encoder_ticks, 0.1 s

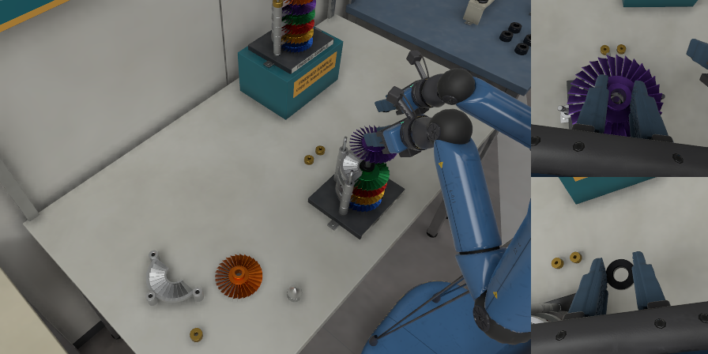R joints -22 -9 119 -22 -70 -150, 504 -132 187, 70 -10 -71, -15 -99 0, 31. L joints -35 -14 134 -14 -77 -162, 430 37 245, 68 -18 -71, -26 -97 0, 27. Torso joints 775. Base. Camera 116 724 1004, 43 -45 -78, -73 -69 -1
1799,1940,3402,1795,1248,344,31,1650,1884,3573,1884,1174,200,27,775,0,0,2048

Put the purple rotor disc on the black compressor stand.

1798,1940,3403,1794,1247,344,21,1651,1880,3550,1883,1202,206,0,775,0,0,2048
